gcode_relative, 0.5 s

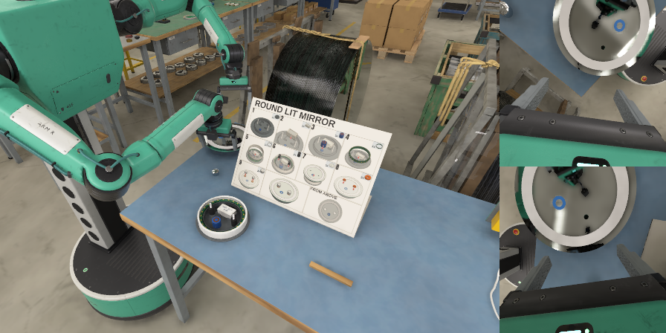R 448 207 63, -6 26 -96, 97 23 0, 110. L 397 430 100, 10 -21 -97, -91 -42 0, 110. Base. Camera 949 -536 686, -35 69 -63, 90 44 -2

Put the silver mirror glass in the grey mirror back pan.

T2 G91 G1 X1.8 Y-15.0 Z-34.3 A-0.8 B-0.3 C-9.3 S109.7
